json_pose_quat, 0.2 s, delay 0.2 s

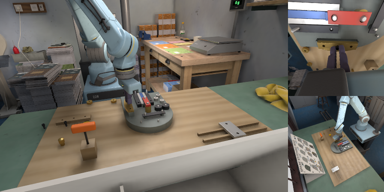R 491 98 78, 0 1 -100, 97 25 0, 8. Camera 1021 46 349, -88 19 -44, 23 97 -4
{"arm": {"position": [0.491, 0.098, 0.078], "rotation": [0.004, -0.613, -0.790, -0.003], "gripper": 0.008}}

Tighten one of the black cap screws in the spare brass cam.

{"arm": {"position": [0.492, 0.101, 0.078], "rotation": [0.001, -0.900, -0.436, -0.002], "gripper": 0.000}}
